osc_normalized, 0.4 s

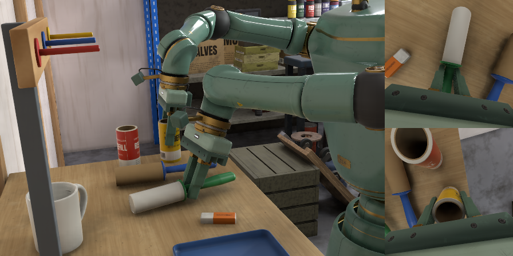R 623 -36 881, 18 0 -98, -1 -100 0, 49. L 625 190 839, 39 6 -92, 20 -98 2, 20. Camera 800 971 1207, -22 -93 -29, -97 25 -5

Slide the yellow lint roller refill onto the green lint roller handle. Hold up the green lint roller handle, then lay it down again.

[-0.010, -0.004, 0.199, 0.000, 0.000, 0.000, 0.29, -0.025, -0.004, 0.271, 0.013, -0.009, -0.029, 0.99]
